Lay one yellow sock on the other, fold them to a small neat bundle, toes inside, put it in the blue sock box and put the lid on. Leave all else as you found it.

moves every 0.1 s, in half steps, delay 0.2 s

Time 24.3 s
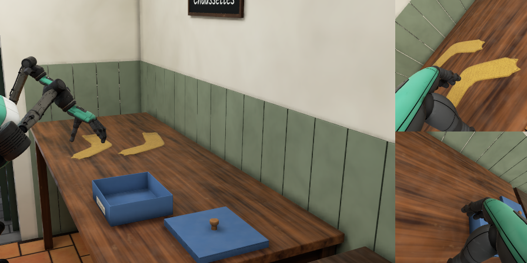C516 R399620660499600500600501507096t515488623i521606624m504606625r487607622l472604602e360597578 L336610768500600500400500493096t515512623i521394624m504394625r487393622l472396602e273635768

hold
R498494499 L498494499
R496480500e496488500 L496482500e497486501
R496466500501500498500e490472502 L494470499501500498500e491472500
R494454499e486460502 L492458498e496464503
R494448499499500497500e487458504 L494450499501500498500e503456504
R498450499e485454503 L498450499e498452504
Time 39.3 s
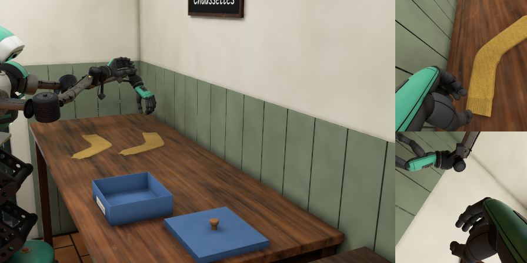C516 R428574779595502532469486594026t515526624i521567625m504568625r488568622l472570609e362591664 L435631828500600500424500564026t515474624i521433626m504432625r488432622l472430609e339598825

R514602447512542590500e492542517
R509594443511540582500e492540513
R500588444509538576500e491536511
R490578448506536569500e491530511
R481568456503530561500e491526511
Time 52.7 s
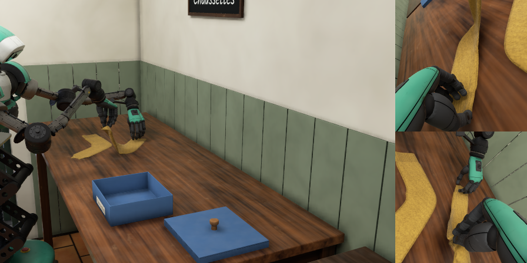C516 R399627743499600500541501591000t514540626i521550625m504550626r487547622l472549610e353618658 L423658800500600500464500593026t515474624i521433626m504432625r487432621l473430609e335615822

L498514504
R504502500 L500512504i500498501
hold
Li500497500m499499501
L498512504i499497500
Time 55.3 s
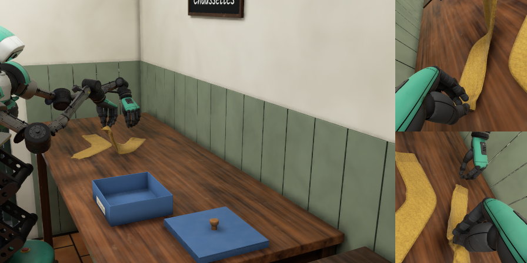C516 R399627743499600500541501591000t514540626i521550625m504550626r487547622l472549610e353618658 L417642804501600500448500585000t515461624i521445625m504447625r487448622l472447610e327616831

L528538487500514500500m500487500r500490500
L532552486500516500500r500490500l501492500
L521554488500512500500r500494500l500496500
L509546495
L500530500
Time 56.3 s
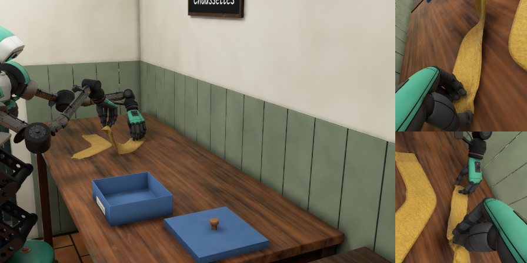C516 R399627743499600500541501591000t514540626i521550625m504550626r487547622l472549610e353618658 L423658800500600500458500591028t515475624i521432625m504432625r488431621l472430610e333617822

hold
Li500499500
L498502500
L498504500
L500506500
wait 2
Lt500499500i501499501m500500501r500501500l500502500
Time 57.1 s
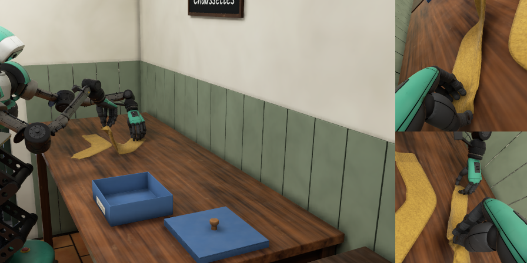C516 R399627743500600500541501591000t514540626i521550625m504550626r487547622l472549610e353618658 L423659800501600499458501591028t515475624i521432625m504432625r488431621l472430610e333617822

Lt500495500i500503500m500504500r500505500l500506500
Li500504500
L498506500502500502500t500495500i500505500m500505500r500505500l501506500
Lt500496500i500504500m500504500r500505500l501507500
Lt499496500i500504500m500504500r500505500
Lt499496500i500504500m500505500r500505500l500506499
Lt500496500i500504500r500505500l500506499
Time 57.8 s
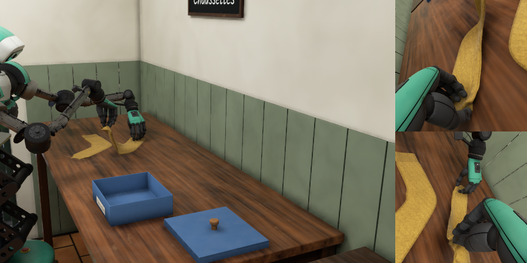C516 R399627743499600500541501591000t514540626i521550625m504550626r487547622l472549610e353618658 L423658800500600500458501591017t516469624i521437625m504437625r488438622l473438610e333617822

Lt500496500i500504500m500504500r500505500l500506500
Lt500495500i500504500m500504500r500505500
Lt500495500i500504500m500504500r500505500l500505500
Lt500495500i500504500m500504500r500505500l500504500
Lt500495500i500505500m500505500r500505500
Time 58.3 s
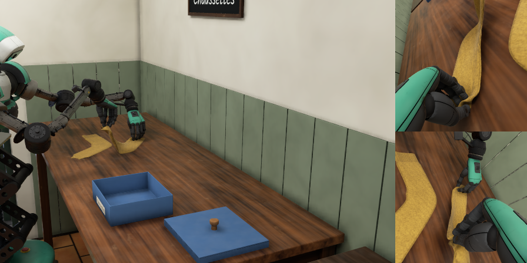C516 R399627743500600500541501591000t514540626i521550625m504550626r487547622l472549610e353618658 L423659800500600500458500591005t515463624i521443625m504444625r488446622l473447609e333617822

Lt500493500i500505500m500505500r500504500
Lt500492499m500506500r500503500
Lt500496498i500501499m500507499
Lt501490497i500506498m500503498
L500508504t501485495i499509497m501504497
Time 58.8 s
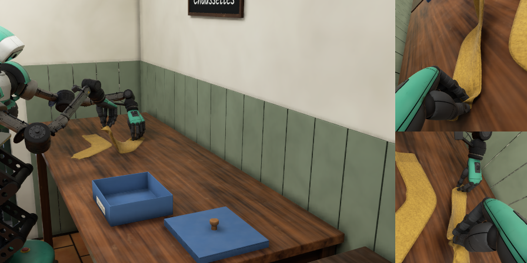C516 R399627743500600500541501591000t514540626i521550625m504550626r487547622l472549610e353618658 L423658800500600500458500591000t515462626i521445627m504447626r488452622l472451609e333617822

Lt501481494i499510497
Lm501505498
hold
hold
L498492500
L498474502
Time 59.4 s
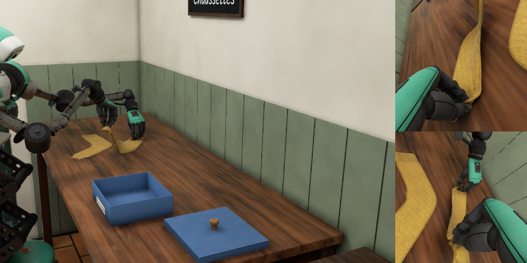C516 R399627743500600500541501591000t514540626i521550625m504550626r487547622l472549610e353618658 L423658800500600500458500591000t515462626i521446626m504448626r488453622l472451609e334617822

L496450504500496500500
L487434505500488500500
L473436511500478500500
L462448516500470500500
L456458519500466500500
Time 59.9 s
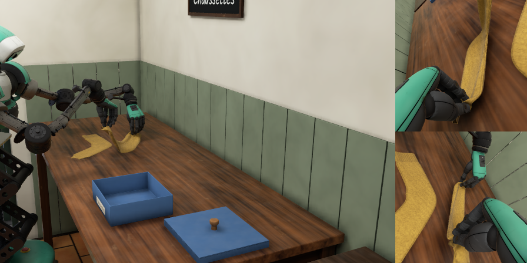C516 R399627743499600500541501591000t514540626i521550625m504550626r487547622l472549610e353618658 L422649801500600500455500589000t515461626i521447626m504447627r488453622l472451609e332615825

L456462519498466500500
R500498500 L456464519498466500500
L456464519500464500500
L456464519500464500500
L456464519500466502500
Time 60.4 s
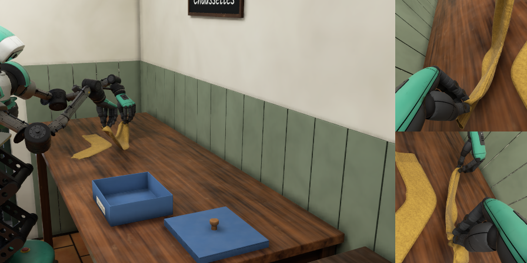C516 R399627743499600500541501591000t514540626i521550625m504550626r487547622l472549610e353618658 L410637806500600500430500571000t515461626i521446626m504447627r488453622l472451609e318618837

L457466519500466502500
L460468517500468500500
L470474513500476500500
L481484508500484500500
L492492503
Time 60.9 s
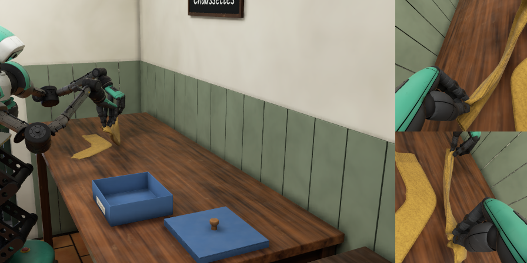C516 R399627743499600500541501591000t514540626i521550625m504550626r487547622l472549610e353618658 L398627812500600500409500542000t515461626i521446626m504447627r488453622l472451609e303614847

L498498502
hold
hold
hold
hold
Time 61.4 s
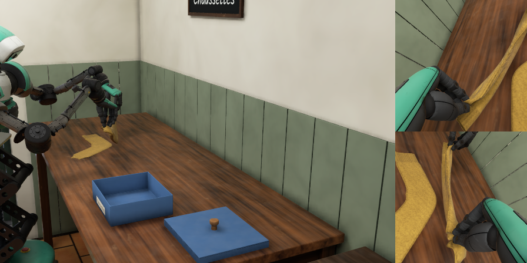C516 R399627743499600500541501591000t514540626i521550625m504550626r487547622l472549610e353618658 L396626813500600500407500538000t515461626i521446626m504447627r488453622l472451609e302613847

R488510501500502498500 L488510499
R474526499 L474526499
R454544499 L454544497
R440556497502500500500 L440556495
R432564496 L434562494500500502500
R434562494 L436562493
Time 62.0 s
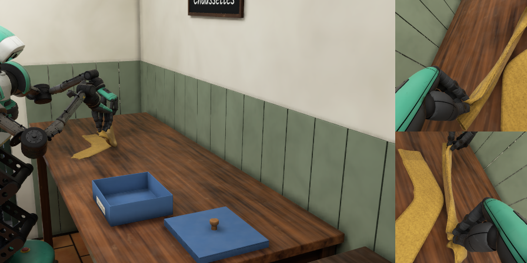C516 R392634743500600500541500591000t514540626i521550625m504550626r487547622l472549610e350622655 L389633813500600500407500538000t515461626i521446626m504447627r488453622l472451609e295613850

R438560495 L438562493500502502500
R440558495 L438560493
R444552496 L442554495
R452544496 L450546496
R462534498 L460536497
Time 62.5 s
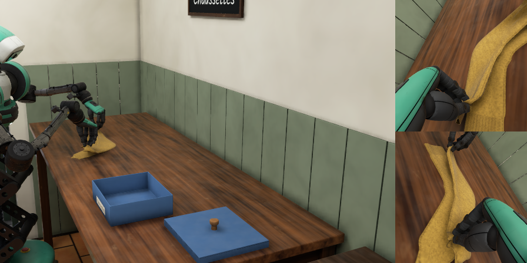C516 R375651742500600501541499591000t514540626i521550625m504550626r487547622l472549610e339632647 L372649811500600500407500538000t515461626i521446626m504447627r488453622l472451609e274613851

R472524499 L470526497
R484512498 L484514498
R496504500
hold
hold
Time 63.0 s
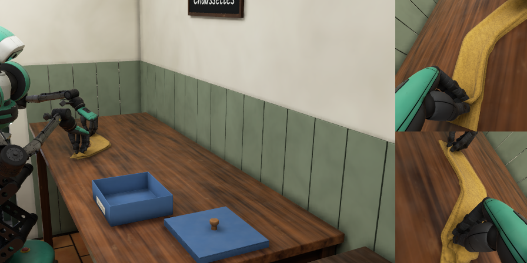C516 R367657741500600500541499591000t514540626i521550625m504550626r487547622l472549610e332636643 L364656811500600500407500537000t515461626i521446626m504447627r488453622l472451609e263619846

hold
Rr500501500
Rt502509497i500499499m500501499r500506500l499505500 Lt501490497i500504498m500501498r499495500l499495500
Rt501496499i501511502m500511500r500513500l499513501 Lt501503499i500491501m500491499r499487501l498488501
Rt501487499i500518501m500516500r499522502l500519500 Lt500513499i500486500m500490498r499480500l499482500
Rt502485499i500518501m500515500r500516500 Lt500515499i500486499m500487499r500484500
Ri500513499m500509500r500510499l501507499 Li500492499r501490499l501493499
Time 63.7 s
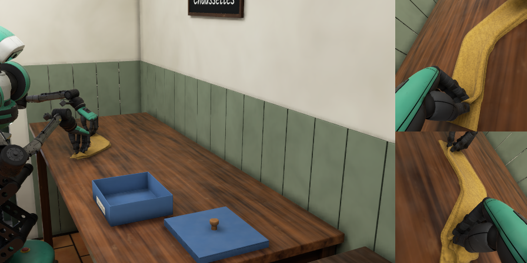C516 R367657741500600500541500591000t514539625i521551626m504553625r487552622l471554610e333636643 L364656811499600500407499537001t515460625i521445626m504445626r487448622l472446610e263619846

Rt500495500i500505499l501505499 Li500497499l501495499
Ri500501499 Lt500501500l501496500
hold
hold
R498496500 L500498500
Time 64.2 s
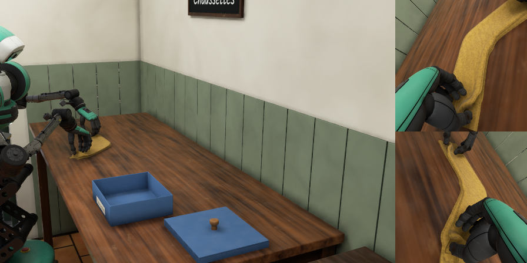C516 R367657741500600500541500591029t515525625i521568626m504568626r487569622l472570609e333636643 L364656811499600500407499537028t515475624i521432625m504432625r487431621l472430609e263619846

R498482500 L500486500
R502466498 L500472498
R509454491 L500460498
R516450484 L498450504500502500500
R525462479 L492446521500510500500
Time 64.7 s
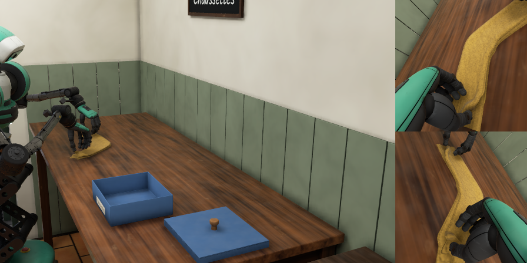C516 R368651741500600501541499591029t515525625i521568626m504568626r487569622l472571609e335634644 L364651811499600500407499537028t515475624i521432625m504432625r488431621l472429609e264618847

R525480477 L481448540500518500500
R516492486 L473456557498524500500
L470462569498530500500
R500500500 L469466573500532500500
L470468567500528500500
